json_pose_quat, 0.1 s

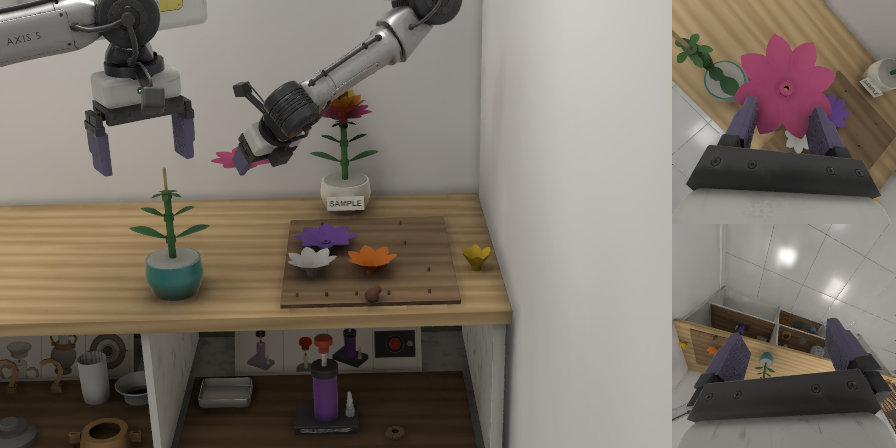R 505 -139 492, 0 0 -100, 0 -100 0, 94. L -5 262 254, -70 -7 -71, -11 99 0, 61. Base. Camera 1715 -579 927, -80 46 -39, 52 86 -3
{"right": {"position": [0.505, -0.139, 0.492], "rotation": [0.000, 1.000, 0.000, 0.000], "gripper": 0.094}, "left": {"position": [-0.005, 0.262, 0.254], "rotation": [0.381, 0.050, -0.923, 0.020], "gripper": 0.061}, "base": [0.000, 0.000, 0.000]}

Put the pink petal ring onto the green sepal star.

{"right": {"position": [0.505, -0.139, 0.493]}, "left": {"position": [-0.015, 0.212, 0.276], "rotation": [0.380, 0.070, -0.922, 0.028], "gripper": 0.054}}
